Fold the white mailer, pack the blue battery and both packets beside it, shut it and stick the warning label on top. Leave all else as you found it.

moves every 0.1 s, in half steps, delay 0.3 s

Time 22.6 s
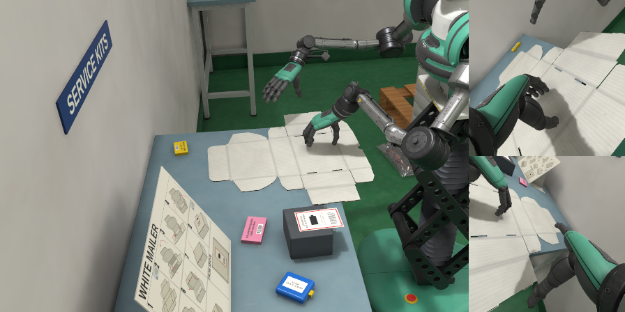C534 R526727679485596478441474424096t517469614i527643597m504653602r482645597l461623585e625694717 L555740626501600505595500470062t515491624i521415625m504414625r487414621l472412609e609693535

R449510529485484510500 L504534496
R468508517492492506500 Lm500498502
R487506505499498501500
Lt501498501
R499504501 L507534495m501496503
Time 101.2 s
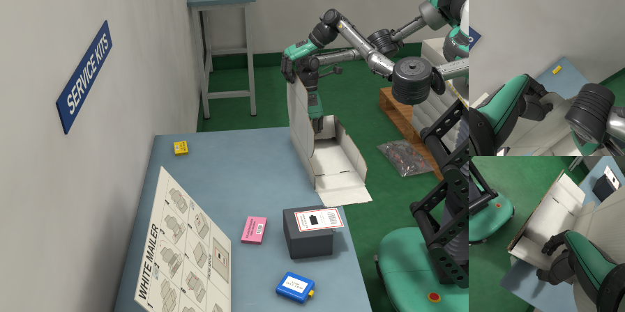C534 R550734639495594534512534407035t515517624i524566625m507568624r490540563l479539557e616685689 L531680630486599501599514497000t515460623i520448625m503451625r488453621l473450608e600652553

Rt500513497i500493498m500494499r500500499
R500498500t500514497i499492498m500494499
Rt500514498i499493499m500494499r500500499l501500499
Rt500514497i499492498m500493498
Rt501515497i499491498m500492498r500500499
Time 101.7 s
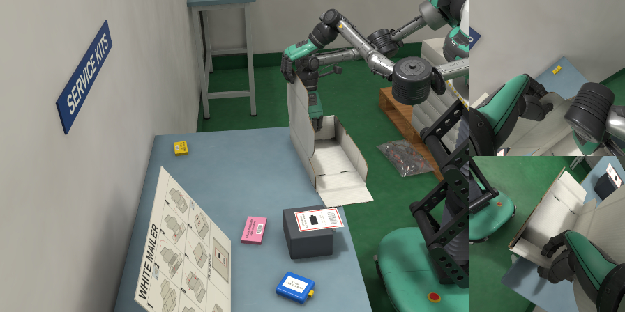C534 R550734640495594534512535407023t516523624i524560624m506563624r490541562l478540556e616685690 L531680630486599501599514497000t515460623i520448625m503451625r488453621l473450608e600652553

Rt501517495i499490497m500491497l500500499
Rt501519495i498490497
Rt501521494i498490497m499491497r500501499 Lt501464479r501504498
Rt501522493i498489496
Rt501524492m499491496
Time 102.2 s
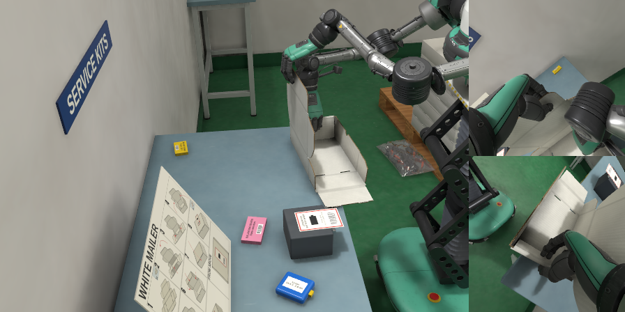C534 R550733640495594534512534407017t516525624i524557625m506559624r490541561l479540555e616685690 L531680630486599501599514497000t515461623i520448625m503451625r487453621l473450608e600652553

hold
Rt501526491i497488495m500490495r500500499l500500499
hold
Rt501528490i497487495m500489495l500501499
hold
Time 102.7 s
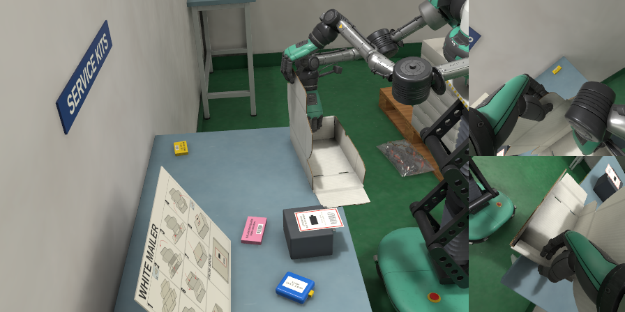C534 R550733640495594534512534407017t516526624i524556625m506558624r490542560l479540555e616685690 L531680630486599501599514497000t515460623i520448625m503451625r487452621l473450608e600652552

Rt501530489i498486494m499489495r499500499
hold
Rt502532488m499488495
hold
Rt502534486i497485493m499487494r500501499l501500499
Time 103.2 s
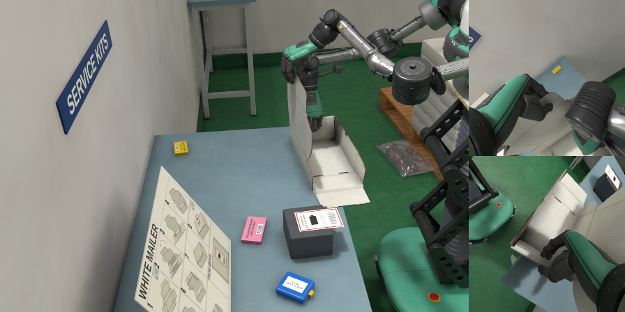C534 R550733640495594534512534407016t515526624i523556625m507558624r490542559l478541553e616685690 L531680630486599501599514497000t515460623i520448625m503451625r487452621l473450608e600652552

hold
Rt502536485i497484493m498486493
hold
Rt503536484i497484492m499486493r500500499
R501500499
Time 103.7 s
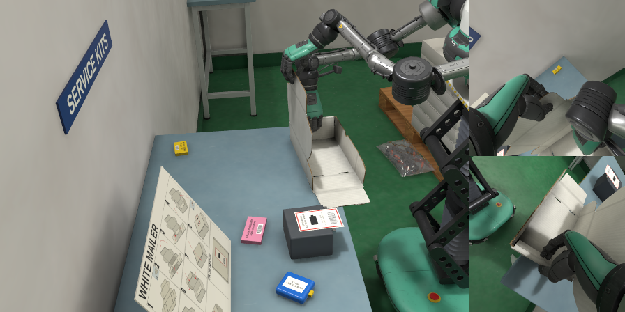C534 R550733640495594533512534407015t515527624i523555625m507557624r490542558l479541553e616685690 L531680630486599501599514497000t515460623i520448625m503451625r487452621l473450608e600652552

Rt503535484i495481492m500485493r500501499l500500499
hold
Rt503537482i495480491m499484492r500501499
Rt504538480l500501499
Rt504539479i495480489m500485491 Lt501464480m502515490r501506497
